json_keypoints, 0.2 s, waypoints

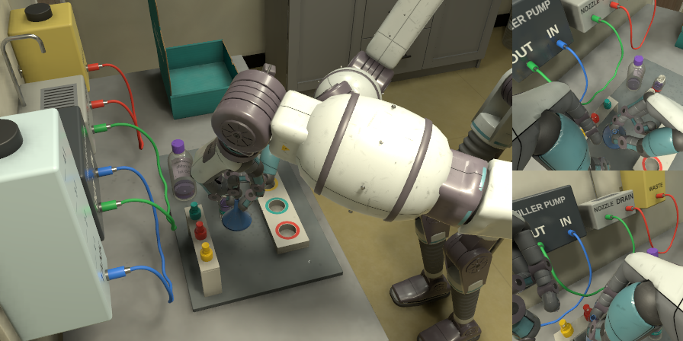R 727 153 175, 54 49 -68, 69 -73 2, 0, tips 22 45 153, 25 70 155, 9 56 78. L 728 210 250, -44 -8 -89, -81 46 36, 10, tips 21 -37 153, 24 -80 155, 9 -54 93. Base. Camera 890 853 901, -20 -71 -67, -96 29 -2
{"right": {"points": [662.6, 93.4, 256.6, 720.2, 160.0, 174.5, 734.0, 145.4, 174.8], "thumb": [21.9, 45.3, 153.3], "index": [25.4, 69.6, 155.4], "middle": [8.6, 56.0, 78.2]}, "left": {"points": [781.1, 220.1, 357.6, 716.2, 216.7, 255.7, 740.2, 203.1, 245.1], "thumb": [21.1, -37.0, 153.0], "index": [23.5, -80.0, 155.3], "middle": [8.8, -53.9, 93.1]}, "base": [0.0, 0.0, 0.000]}

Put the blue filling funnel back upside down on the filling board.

{"right": {"points": [670.6, 102.0, 230.8, 725.2, 168.0, 146.2, 739.1, 153.6, 146.3], "thumb": [25.8, 57.3, 149.3], "index": [26.9, 57.3, 151.3], "middle": [8.6, 56.0, 78.1]}, "left": {"points": [767.6, 251.1, 360.0, 725.0, 255.7, 246.9, 749.0, 239.4, 241.1], "thumb": [21.1, -37.1, 153.0], "index": [23.5, -79.9, 155.3]}, "base": [0.0, -0.2, 0.000]}
